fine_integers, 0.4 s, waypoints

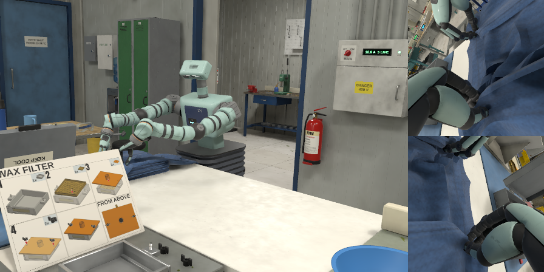R 758 -57 880, 14 -16 -98, 76 65 0, 0, tips 14 36 102, 18 48 104, 4 49 105. L 737 107 878, 13 11 -99, -58 81 2, 0, tips 13 -35 103, 17 -48 105, 4 -49 104. Base. Camera 1861 1620 1386, -73 -66 -19, -67 74 3
75756,-5729,87956,12342,26746,-1248,0,1423,3644,10199,1786,4770,10409,388,4907,10464,73715,10741,87783,-9077,28394,1033,11,1309,-3537,10294,1742,-4761,10505,359,-4856,10439,0,0,0

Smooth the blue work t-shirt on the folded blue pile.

75750,-5709,88496,12345,26741,-1243,1872,1283,2174,10467,1758,5577,10531,385,5594,10520,73751,10842,88376,-9074,28392,1043,1532,1221,-2369,10429,1772,-5485,10487,352,-5381,10469,0,3,0
